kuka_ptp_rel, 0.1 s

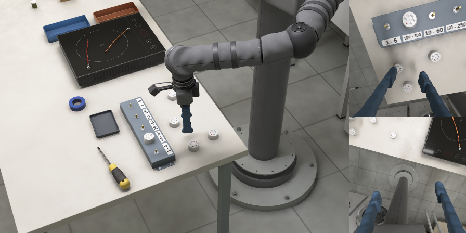R joints 115 35 -79 125 -100 120 -133, 327 -94 345, 0 0 -100, 11 -99 0, 124. L joints 88 26 -96 70 -121 102 -28, 634 173 93, -3 2 -100, -64 -77 0, 52. Camera 1427 1086 1327, -45 -55 -71, -75 66 -4

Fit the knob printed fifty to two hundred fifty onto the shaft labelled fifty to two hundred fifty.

L: PTP_REL {A1 -0.21, A2 0.96, A3 -0.77, A4 1.04, A5 0.32, A6 1.74, A7 2.10}
